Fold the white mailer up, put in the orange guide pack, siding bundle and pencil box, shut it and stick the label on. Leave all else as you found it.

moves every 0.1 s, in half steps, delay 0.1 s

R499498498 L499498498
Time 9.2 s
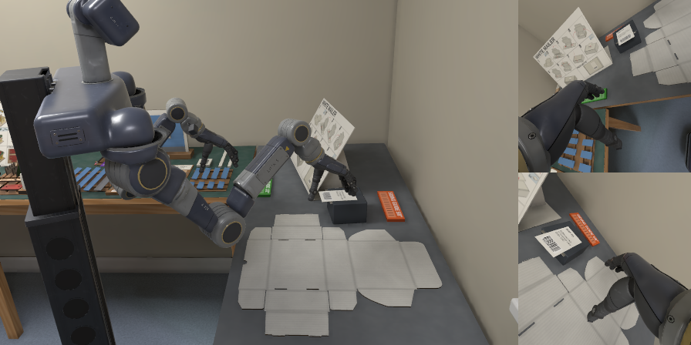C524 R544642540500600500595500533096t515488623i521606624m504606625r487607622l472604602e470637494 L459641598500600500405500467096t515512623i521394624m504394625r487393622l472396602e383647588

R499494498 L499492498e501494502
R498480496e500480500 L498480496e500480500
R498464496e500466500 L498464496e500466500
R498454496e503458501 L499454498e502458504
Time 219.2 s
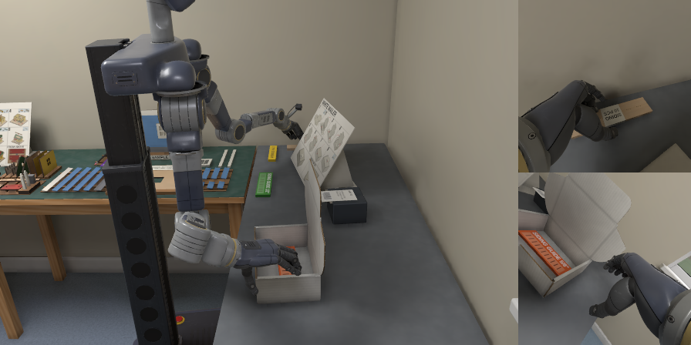C524 R500650456531594514586466537083t515498624i521596625m504596625r488596622l473593608e450644502 L546676745557582499496502400041t515492625i515415625m506456575r490460566l478461560e468628657

L516524501
L511518499
L505510497
hold
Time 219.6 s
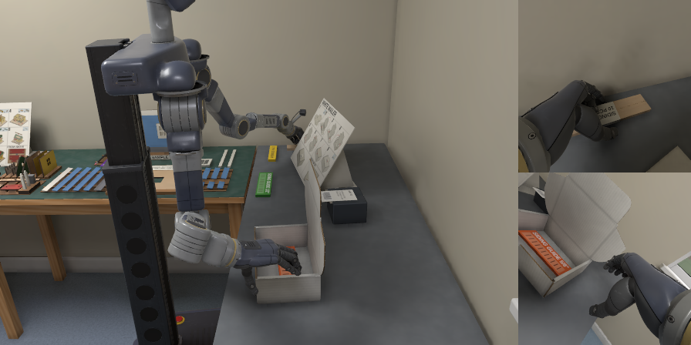C524 R500650456531594514586466537083t515498624i521596625m504596625r488596622l473593608e450644502 L549681745558582499496502400041t516492625i515415625m506456575r490460566l478461560e470625658

hold
Lt499498500i500504500
Lt499497500i500505500
Li500505500
L498500501i500505500
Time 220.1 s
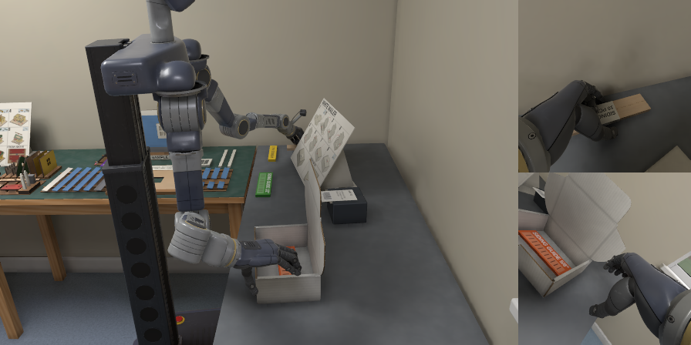C524 R500650456531594514586466537083t515498624i521596625m504596625r488596622l473593608e450644502 L549681745557582499496502400038t516491625i515419625m506456575r490460566l478461560e470625658

Lt499497500i500505500
Li500505500
Lt499497500i500505500
Lt499496500i500505500
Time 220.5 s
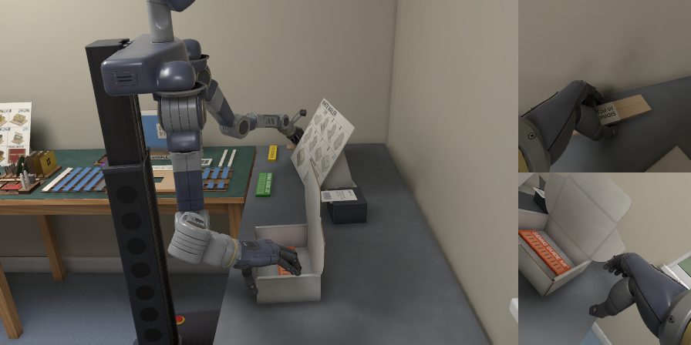C524 R500651456531594514586466537083t515498624i521596625m504596625r488596622l473593608e450644502 L549681745557582499496501400034t516490625i515424626m506456575r490460566l478461560e470625659

Lt499496500i500505500
Lt499496500i500505500
Lt499495500i500506500
Lt499496499i500504499
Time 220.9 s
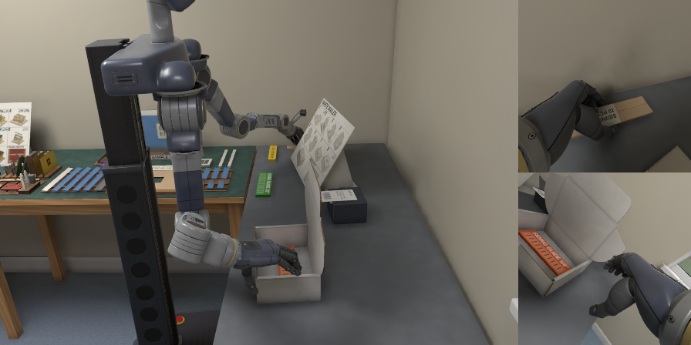C524 R500650456531594514586466537083t515498624i521596625m504596625r488596622l473593608e450644502 L549681745557582499496502400029t517488625i515430626m506457574r490460566l478461560e470625659

Lt499489498i501510497m500500498r500500498l500500498
Lt500482497i502515495m500500497r500500497l501500497
Lt499484498i501513497m500500497r500500497
Lt500483498i502514497m500500497r500500497l501499497
Lt499481497i502516496m500500497r500500497
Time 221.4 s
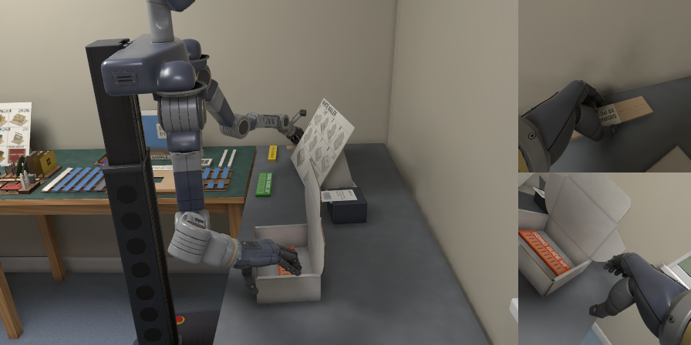C524 R500650456531594514586466537083t515498624i521596625m504596625r488596622l473593608e450644502 L549681745557582499496502400027t517487624i515432625m506456571r490460563l479460556e470625659

Li502517495m500500497r500500497l500500498
Lt499487498i501512497m500500497r500500497l500500498
L497496499t499484498i502514496m500500497l500500498
L491478500t499490499i501509498m500500497r500499497l500499498
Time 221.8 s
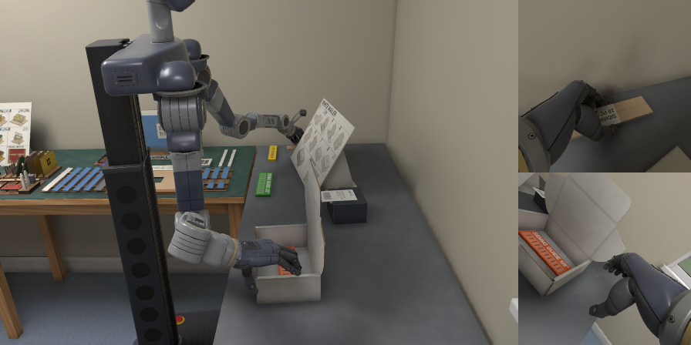C524 R500650456531594514586466537083t515498624i521596625m504596625r488596622l473593608e450644502 L549681745557582499496502400027t516486624i515431625m506456567r490460559l479460554e470625658

L479458499t500492499i502507498m500500497l500499498
L464442495
L447434490t501491499i501509498m500499498r499499499l500499499
L430430482t501489499i501511498
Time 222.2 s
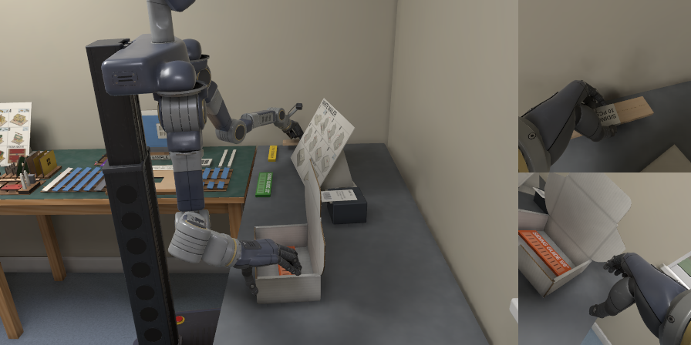C524 R500650456531594514586466537083t515498624i521596625m504596625r488596622l473593608e450644502 L541669744557582499496502400028t515487624i516431625m506456564r490459557l478459552e464631654

L416432478t501487499i501512498r500499499
L412436469t501485498i502514496r500498499e451532466
L413440457t501483498i502516496
L418448448t501481497i502518495
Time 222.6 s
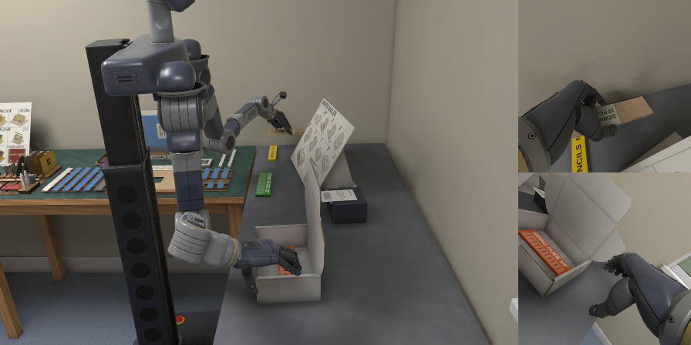C524 R500650456531594514586466537083t515498624i521596625m504596625r488596622l473593608e450644502 L523655737557582500496502400028t516486624i515431625m506455563r490457556l478458551e454638646

L426458447i502517495
L444470456t502481497
L463480469
L480492485
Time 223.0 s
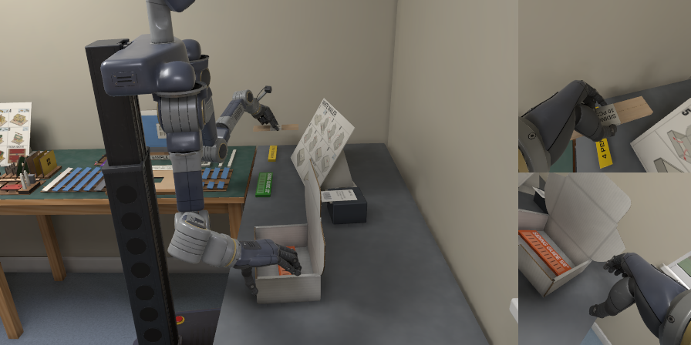C524 R500650456531594514586466537083t515498624i521596625m504596625r488596622l473593608e450644502 L510648727557582500496502400028t516486624i515431625m506455563r490457556l478458551e449642637

L492498497
Lt501484498i503514496
L499498498t500490499i502509498
Lt500492500i501507499
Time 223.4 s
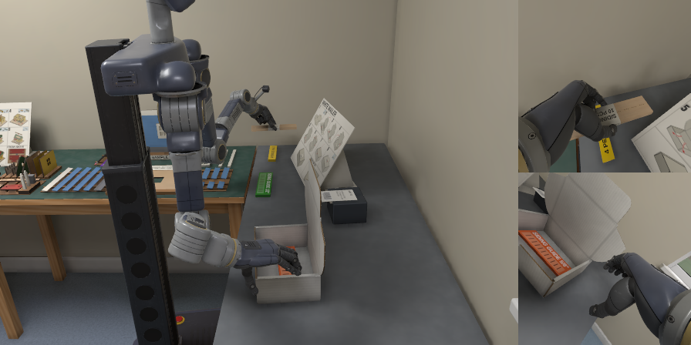C524 R500650456531594514586466537083t515498624i521596625m504596625r488596622l473593608e450644502 L509648727557582499496502400028t516486624i515431625m506455563r490457556l478458551e449642637

L499496494500502500500
L498490472503510507500
L500482445508520516500i501508498
L502474415512532525500
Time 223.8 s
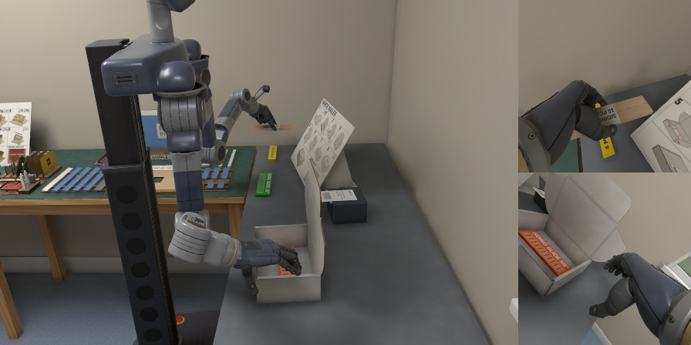C524 R500650456531594514586466537083t515498624i521596625m504596625r488596622l473593608e450644502 L509647722554584498490503401028t516486625i515430626m506455563r490457556l478458551e448642636

L502468393513540532500t501491499i501509498
L502466384515544535500t501489499i501511498
L503466381515544535500t501486498i502512497
L507470379515544531500t501485498i502514497
